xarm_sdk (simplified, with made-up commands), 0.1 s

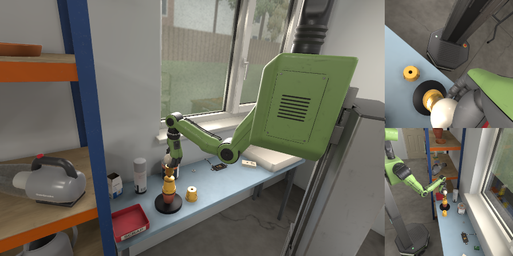R 526 -168 300, 55 -20 -81, -73 34 -58, 53, tips 15 12 125, 21 80 126, 4 80 126, -13 78 122. Base. Camera 55 555 812, 42 -83 -36, -88 -47 7
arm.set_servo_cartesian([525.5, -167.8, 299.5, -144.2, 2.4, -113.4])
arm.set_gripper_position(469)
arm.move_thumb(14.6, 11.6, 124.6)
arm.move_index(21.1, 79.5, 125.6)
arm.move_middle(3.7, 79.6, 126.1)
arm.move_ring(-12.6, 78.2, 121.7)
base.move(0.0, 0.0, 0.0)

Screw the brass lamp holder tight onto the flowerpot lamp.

arm.set_servo_cartesian([527.2, -165.8, 298.2, -145.6, 2.3, -135.9])
arm.set_gripper_position(336)
arm.move_thumb(15.6, 16.6, 124.6)
arm.move_index(21.1, 78.5, 125.6)
arm.move_middle(3.7, 77.6, 125.1)
arm.move_ring(-12.6, 74.1, 121.7)
